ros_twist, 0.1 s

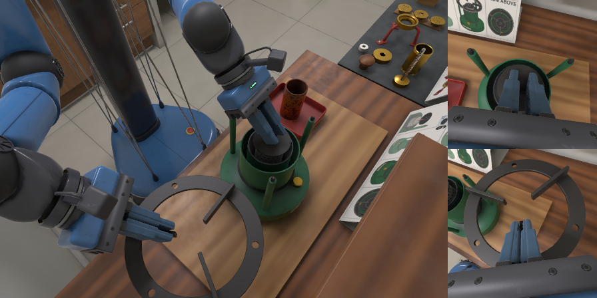R 640 -342 270, 56 37 -74, 56 -83 0, 6. L 654 -76 228, 68 2 -73, 2 -100 0, 15. Base. Camera 786 -357 681, -35 37 -86, 76 65 -3

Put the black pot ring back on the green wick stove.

right_twist: {linear: {x: 0.000, y: 0.000, z: 0.000}, angular: {x: 0.00, y: 0.00, z: 0.00}}
right_gripper: {position: 0.000}
left_twist: {linear: {x: 0.000, y: 0.000, z: 0.000}, angular: {x: 0.01, y: 0.03, z: 0.00}}
left_gripper: {position: 0.036}
cmd_vel: {linear: {x: 0.000, y: 0.000}, angular: {z: 0.00}}
